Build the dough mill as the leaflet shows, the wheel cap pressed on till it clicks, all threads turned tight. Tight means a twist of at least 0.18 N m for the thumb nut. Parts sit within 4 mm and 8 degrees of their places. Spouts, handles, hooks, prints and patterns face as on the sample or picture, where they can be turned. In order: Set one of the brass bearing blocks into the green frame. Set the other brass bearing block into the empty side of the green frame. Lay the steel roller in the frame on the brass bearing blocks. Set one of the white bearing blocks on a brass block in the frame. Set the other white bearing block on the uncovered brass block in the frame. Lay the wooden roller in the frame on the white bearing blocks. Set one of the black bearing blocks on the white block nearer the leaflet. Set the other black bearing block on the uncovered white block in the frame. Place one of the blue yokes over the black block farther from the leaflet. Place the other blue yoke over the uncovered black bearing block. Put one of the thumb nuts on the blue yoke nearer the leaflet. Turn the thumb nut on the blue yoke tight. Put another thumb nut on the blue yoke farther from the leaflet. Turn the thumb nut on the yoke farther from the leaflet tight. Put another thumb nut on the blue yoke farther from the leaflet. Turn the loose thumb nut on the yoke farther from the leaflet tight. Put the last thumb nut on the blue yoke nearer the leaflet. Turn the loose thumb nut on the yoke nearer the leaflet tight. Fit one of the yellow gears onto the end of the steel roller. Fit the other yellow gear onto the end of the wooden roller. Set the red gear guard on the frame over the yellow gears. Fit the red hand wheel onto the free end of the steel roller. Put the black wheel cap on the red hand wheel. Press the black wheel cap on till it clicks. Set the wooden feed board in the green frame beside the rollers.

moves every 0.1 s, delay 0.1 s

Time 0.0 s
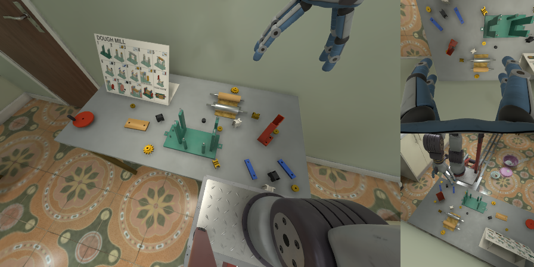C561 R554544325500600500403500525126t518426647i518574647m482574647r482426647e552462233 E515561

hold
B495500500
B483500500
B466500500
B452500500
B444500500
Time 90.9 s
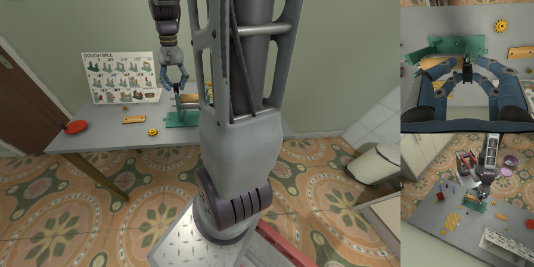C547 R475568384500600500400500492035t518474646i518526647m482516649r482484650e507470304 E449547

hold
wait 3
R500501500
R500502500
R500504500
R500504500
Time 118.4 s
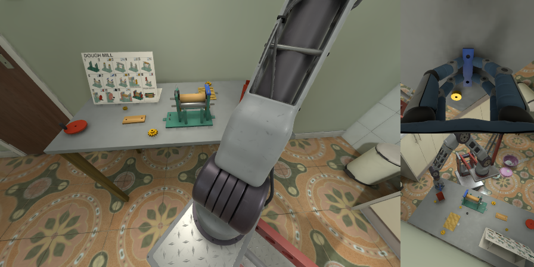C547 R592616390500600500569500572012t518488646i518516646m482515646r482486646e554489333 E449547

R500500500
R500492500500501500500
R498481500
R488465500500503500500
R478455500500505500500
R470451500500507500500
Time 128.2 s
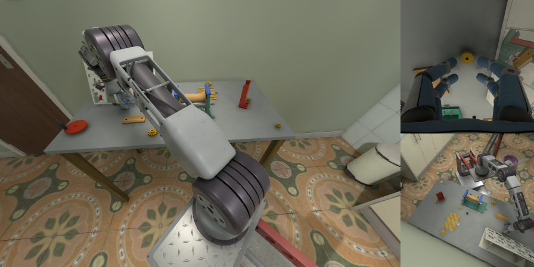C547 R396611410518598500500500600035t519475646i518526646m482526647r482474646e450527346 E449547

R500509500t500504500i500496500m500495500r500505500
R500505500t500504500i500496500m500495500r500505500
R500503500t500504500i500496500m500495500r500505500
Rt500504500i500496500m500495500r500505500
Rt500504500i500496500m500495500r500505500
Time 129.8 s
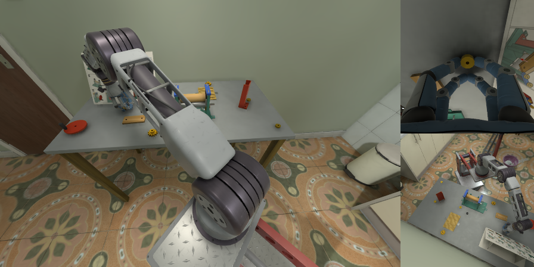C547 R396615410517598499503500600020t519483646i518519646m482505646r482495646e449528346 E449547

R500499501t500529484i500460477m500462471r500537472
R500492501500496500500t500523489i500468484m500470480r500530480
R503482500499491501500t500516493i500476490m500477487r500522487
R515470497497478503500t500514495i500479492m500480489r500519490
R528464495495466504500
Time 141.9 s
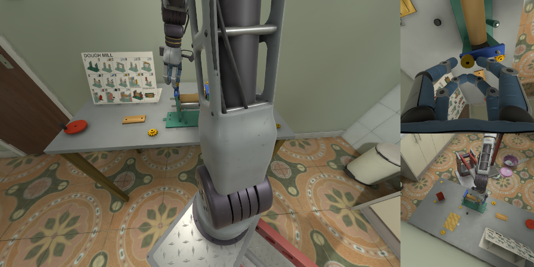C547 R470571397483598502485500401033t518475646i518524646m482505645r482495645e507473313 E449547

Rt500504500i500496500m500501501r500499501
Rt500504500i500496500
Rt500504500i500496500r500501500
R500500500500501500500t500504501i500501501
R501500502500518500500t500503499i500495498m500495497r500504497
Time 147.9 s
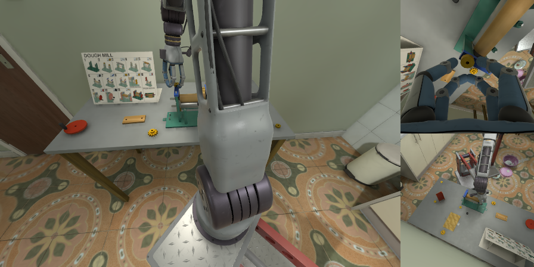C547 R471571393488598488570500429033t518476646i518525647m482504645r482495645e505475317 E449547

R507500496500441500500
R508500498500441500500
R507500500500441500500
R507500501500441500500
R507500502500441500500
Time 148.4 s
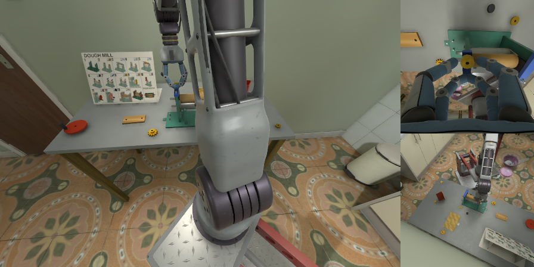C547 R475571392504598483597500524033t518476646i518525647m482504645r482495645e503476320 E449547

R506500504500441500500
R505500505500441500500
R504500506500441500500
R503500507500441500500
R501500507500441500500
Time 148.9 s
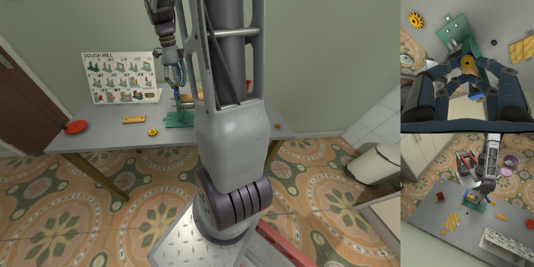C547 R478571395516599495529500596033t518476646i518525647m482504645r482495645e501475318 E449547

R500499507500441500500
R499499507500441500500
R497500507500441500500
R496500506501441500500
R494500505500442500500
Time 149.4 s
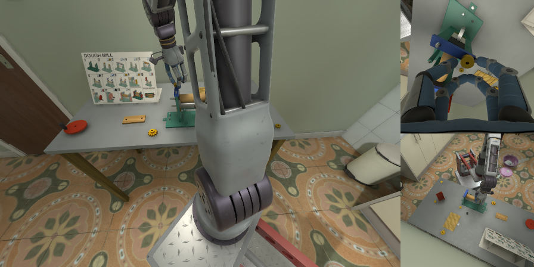C547 R478571399513599511432500574033t518476646i518525647m482504645r482495645e503473312 E449547

R494500503500443500500
R493500502500443500500
R493500501500443500500
R493500500500444500500
R494500499500444500500
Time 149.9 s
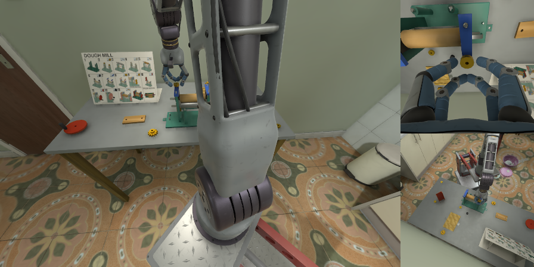C547 R474571400497599517401500483033t518476646i518525647m482504645r482495645e506472309 E449547

R494500496500443500500
R494501496500443500500
R495500494501443500500
R496500494500442500500
R498499495500455500500
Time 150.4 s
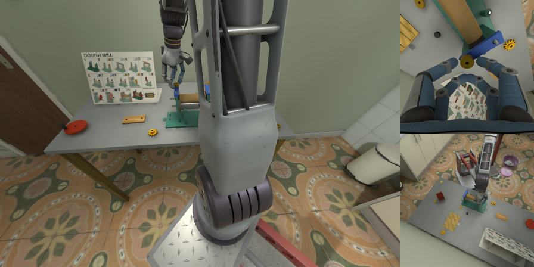C547 R470571398484598507460500408033t518476646i518525647m482504645r482495645e507472311 E449547

R499500498500477500500
hold
hold
Rt500499500m500463471r500537472
Rt500503500i500496500m500501502r500499502
Rt500504500i500495500m500502502
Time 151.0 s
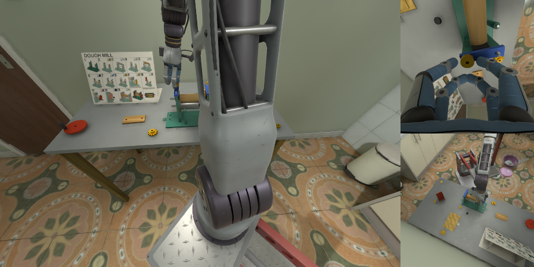C547 R470571397483598502489500401033t518475646i518525647m482504645r482495645e507473313 E449547

Ri500495500m500502501r500499501
Rt500504501i500495500
Rt500504501i500495500
R500500501500504500500t500505500i500500499m500499500r500501500
R501501503500523500500t500507497i500490496m500492496r500507496
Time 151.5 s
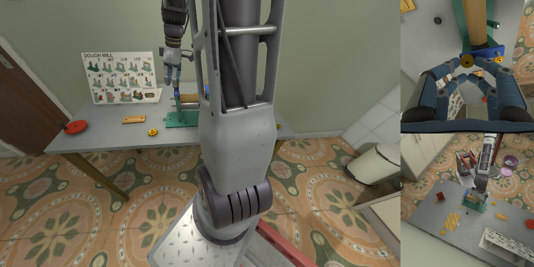C547 R470571397483598502489500401022t518481647i518520647m482508647r482493647e507473313 E449547

R503501505500544500500t500519491i500471486m500474484r500525484
R504500506500555500500t500529483i500456474m500461470r500538470
R505500506500557500500t501532481i500454470m500459466r500541467
R506500504500557500500r500540468
R506499503500556500500m500460467
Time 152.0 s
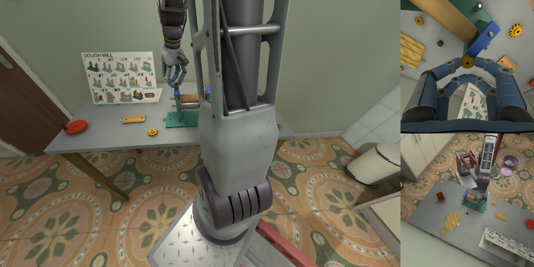C547 R472571400489599513421500438018t518484646i518518646m482505645r482496644e507472310 E449547

R507499501500556500500m500459467r500540468
R507499500500557500500
R507499498500557500500
R507500497500557500500
R506500496500557500500
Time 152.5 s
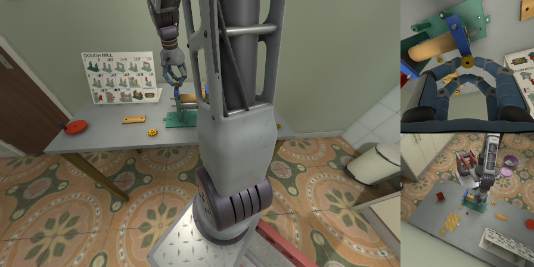C547 R476571400505598517405500531018t519484646i518518646m482505645r482496644e505472310 E449547

R505499495500558500500
R504499493500559500500
R502500493500560500500
R501500493500560500500
R499499492500559501500
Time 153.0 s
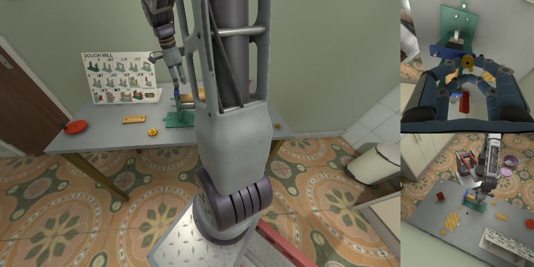C547 R479572397518598504477500597018t519484646i518518646m482505645r482496644e502474314 E449547

R498499493500559501500
R496499493500560501500
R495499494500560501500
R494500495500559501500
R493500497500559501500
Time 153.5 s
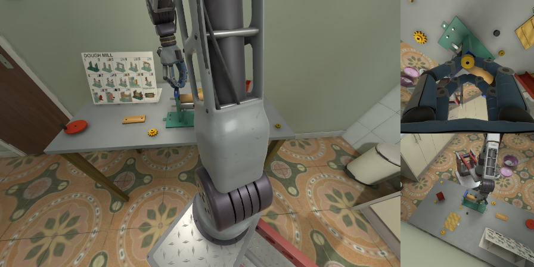C547 R477571393512599488572500569018t519484646i518518646m482505645r482496644e502476318 E449547

R492499498500560500500
R492499500500560500500
R492499501500559500500
R493499503500559501500
R494499504500559501500
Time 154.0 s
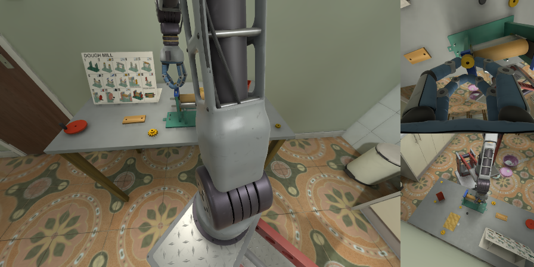C547 R473571392496598483596499473018t519484646i518518646m482505645r482496644e503476320 E449547

R495499505500559500500
R496500506500559500500t499530482i501454470
R497499505501545500500i501455470
R499499503501523500500i501455470
Ri501455470
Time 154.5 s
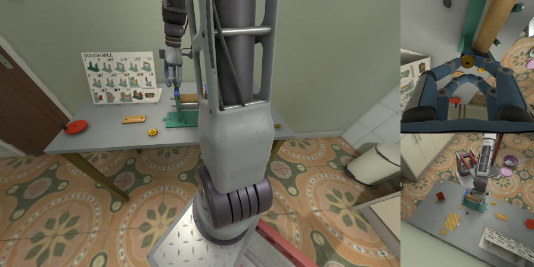C547 R470572395484598493538500408018t518484645i518518646m482505645r482496644e506474316 E449547

Ri501455470
Ri501455470
Ri501455470
Ri501455470
R500498500i501455470
Ri501455470
Ri501455470
Ri501455470
hold
Rt500508496i501476489
Rt500486499i500510499
Rt500482499
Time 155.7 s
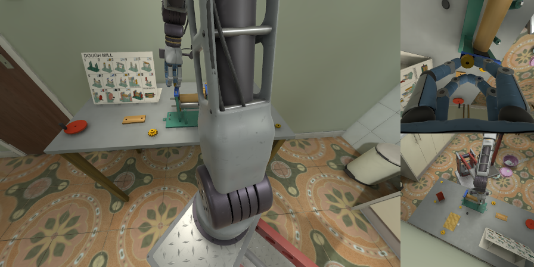C547 R470571395484598494537500407020t518482646i518518646m482505645r482496644e506474316 E449547

Rt500481499i500510499
Rt500498501i500506501
Rt500508501i500500501
Rt501510501i500497501
Rt501506501i500496501
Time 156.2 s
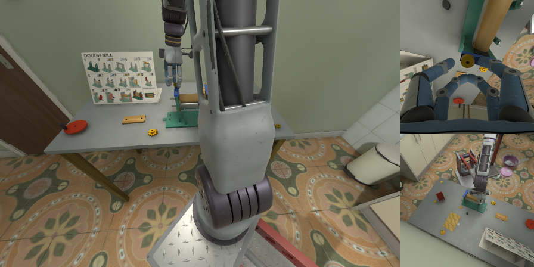C547 R470571395484598494537500407040t518472646i518528646m482505645r482496644e506474315 E449547

hold
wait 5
R500501500
hold
hold
hold
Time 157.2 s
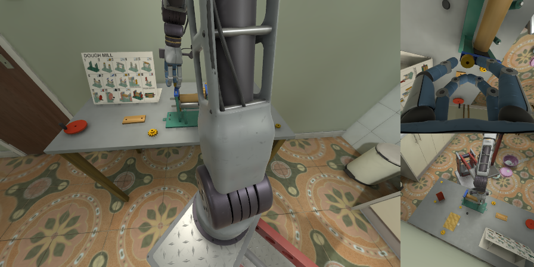C547 R470571395484598494537500407033t519476646i518525647m482505645r482496644e506474315 E449547

R502500497500477500500
R503500495500454500500
R504500494500442500500
R505501495500441500500
R507500497500441500500
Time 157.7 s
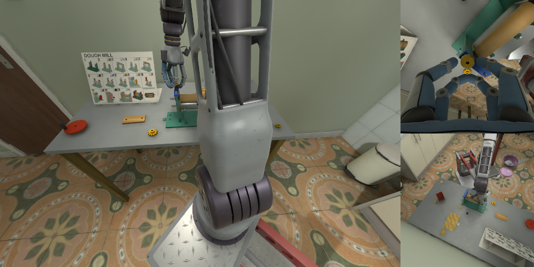C547 R472571393490598486583501445033t519476646i518525647m482505645r482496644e505475318 E449547

R508500498500441499500
R508500499500441499500
R507500501500441500500
R507500503500441500500
R506500504500441500500
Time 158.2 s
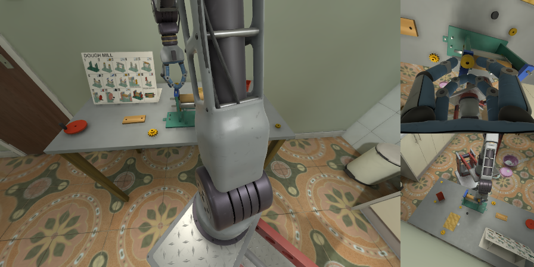C547 R476571392507599484590500543033t519476646i518525647m482505645r482496644e502476320 E449547

R505500505500441500500
R504500506500442500500
R503500507500442500500
R501500507500441499500
R500500507500441499500
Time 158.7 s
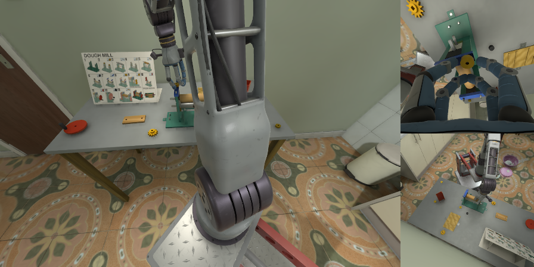C547 R479571396517599498510500600033t519476646i518525647m482505645r482496644e502475317 E449547

R499500507500441500500
R497500507500441500500
R496499506500441500500
R494500505500441500500
R494500504500441500500
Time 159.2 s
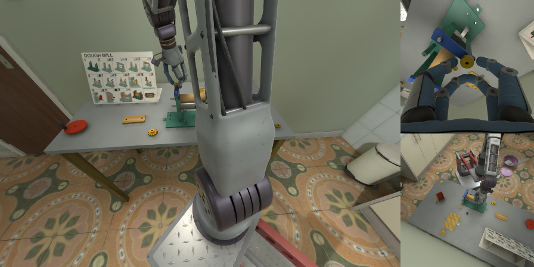C547 R477571399511598514419500559033t519476646i518525647m482505645r482496644e503473311 E449547

R493500502500442500500
R493500501500443500500
R493500499500444500500
R494500498500444500500
R494500496500443500500
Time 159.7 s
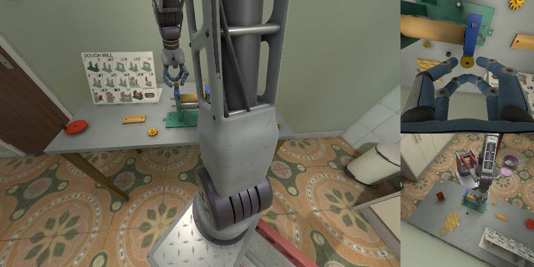C547 R473571400494599516407500464033t519476646i518525647m482505645r482496644e506472309 E449547

R495500496500443500500
R495500495500443500500
R496500494500443500500
R498500495500457500500
R499500498500479500500
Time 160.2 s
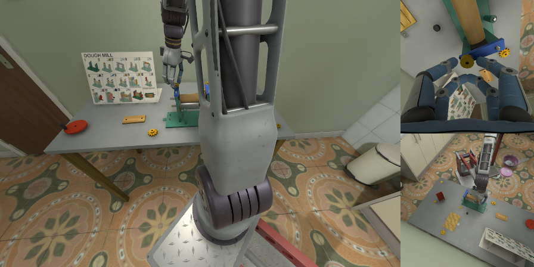C547 R470571397483598504478500402033t519476646i518524647m482505645r482496644e507473312 E449547

hold
R500500500
Rm500466475r500533476
Rt500504500i500496500m500501502r500499502
Ri500495500r500498502
Rt500505500i500495500m500501501
Rt500505500i500495500
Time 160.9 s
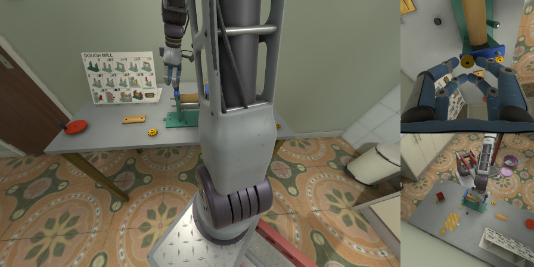C547 R470571397483598502488500401027t519479646i518522647m482507647r482494646e507473313 E449547

Rt500505500i500499500
Rt500502499i500496498m500497498r500502498
R501500502500516500500t500515493i500477490m500478487r500520488
R502500504500539500500t500526486i500461478m500464474r500535475
R503500506500554500500t500532482i500455471m500458466r500541467
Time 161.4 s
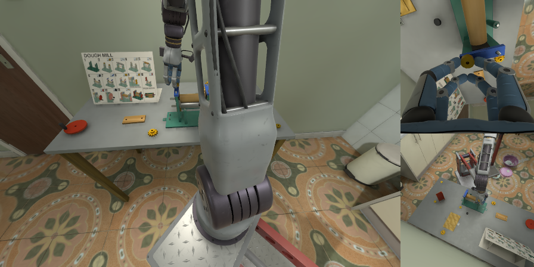C547 R470571397483599503481500402020t519483646i518519646m482506646r482494645e507473313 E449547

R505500505500556500500
R506499505500555500500t500531482
R506499503500555500500r500541468
R506500502500555500500
R507499500500555500500
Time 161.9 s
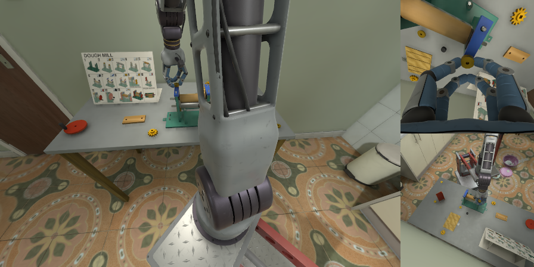C547 R473572400493599515409500458018t519484645i518518646m482504645r482495644e506472309 E449547

R507499499500555500500
R507499498500556500500
R507499497500558500500
R506500495500561500500
R505499494500562500500
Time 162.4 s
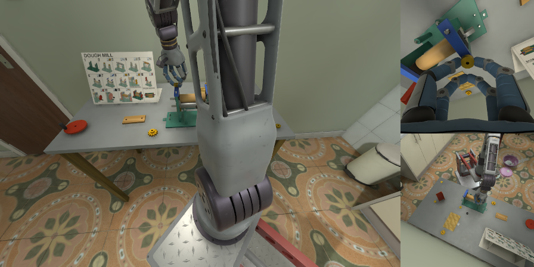C547 R477572400509598515415500552018t519484645i518518646m482504645r482496645e504472311 E449547

R503499495500548500500
R501499497500524500500
hold
hold
hold
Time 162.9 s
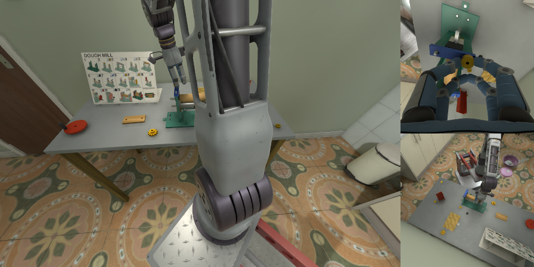C547 R478572397516598507463500593018t519484645i518518646m482504645r482496645e502474313 E449547

hold
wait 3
R500498497500521500500
R500498494500542500500
R500499493500553501500
R499499493500554501500
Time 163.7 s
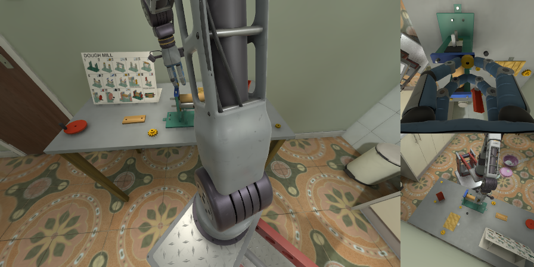C547 R479571396518598501499500600018t519484645i518518646m482504645r482496645e502474315 E449547

R497498493499554501500
R496498494499554500500
R495499495500554500500
R494499496500554500500
R494498497501554501500
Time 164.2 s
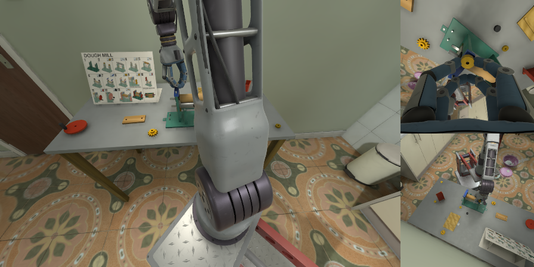C547 R477572392511598486580500559018t519484645i518518646m482504645r482496645e501476319 E449547

R494498498500550500500
R496498499500532500500
R498499500500513500500
hold
hold
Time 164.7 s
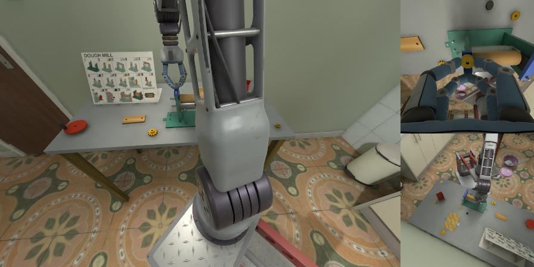C547 R474572392501598482600500506018t519484645i518518646m482504645r482496645e503476320 E449547

R497498500501523500500
R494498501501547500500
R493498502500559500500
R493498504500559501500
R495498505500560500500
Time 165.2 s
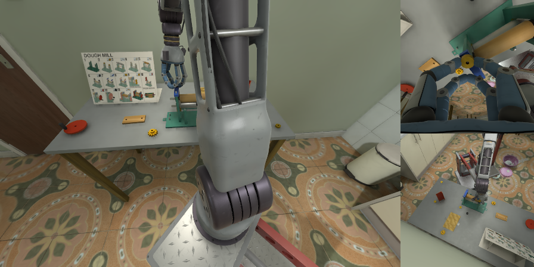C547 R472572392491598485585500448018t519484645i518518646m482504645r482496645e504476319 E449547

R496498506500557500500
R498498504500537500500
R499498501501516500500
hold
hold
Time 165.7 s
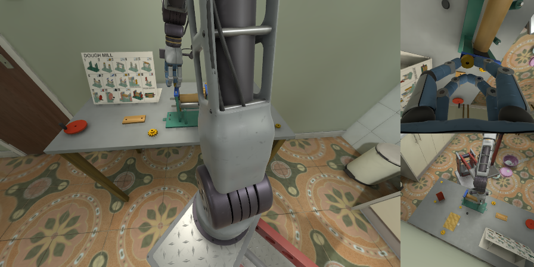C547 R470572395484598494537500407018t518483645i518518646m482504645r482496645e506474316 E449547

R500498500500500500500t501512494i500474488
Rt500487500i500510500
Rt500482499i500510499
R499499500t500482498
Rt500497500i500506500
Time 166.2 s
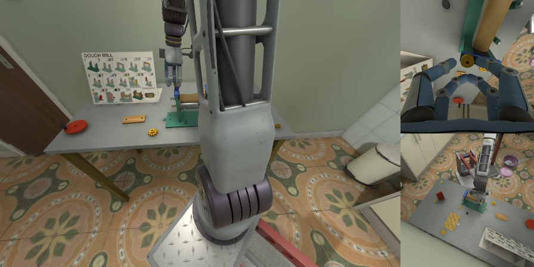C547 R470571395483598494537500407039t518469645i518525645m482504645r482496645e506474315 E449547

Rt500507502i500500501
Rt501509502i500498501
Rt501506501i500497501
hold
hold
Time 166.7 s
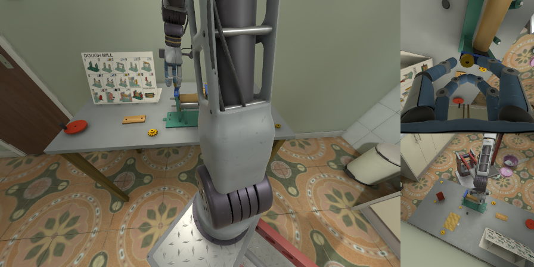C547 R470571395484598494537500407034t519475646i518525646m482504645r482496645e506474315 E449547

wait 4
R500501500
hold
hold
hold
R502500498500479500500
R503500496500458500500
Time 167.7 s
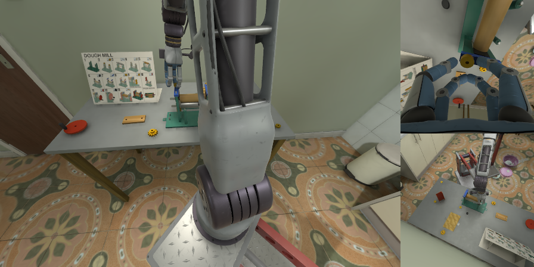C547 R470571395484598494537500407034t519475646i518525646m482504645r482496645e506474315 E449547

R504500495500447500500
R505500495500447500500
R506500497500446500500
R506500498500446499500
R506500499500446499500
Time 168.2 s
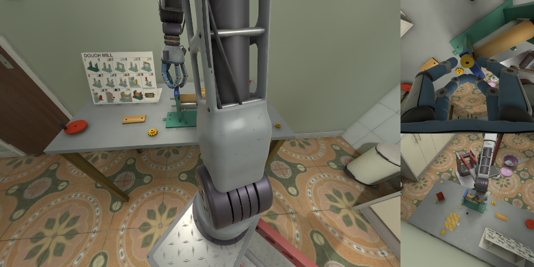C547 R473571392493598484594500465034t519475646i518525646m482504645r482496645e504476319 E449547

R507500499500446500500
R507501501500446500500
R507500502500447500500
R505500504500447500500
R505500504500450500500
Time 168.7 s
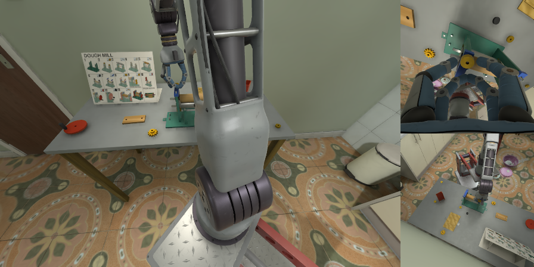C547 R477572392510598486583500555034t519475646i518525646m482504645r482496645e502476319 E449547

R503500503500467500500
R501499501500486500500
hold
R500500500
Rt500501500i500499500m500477486r500522487
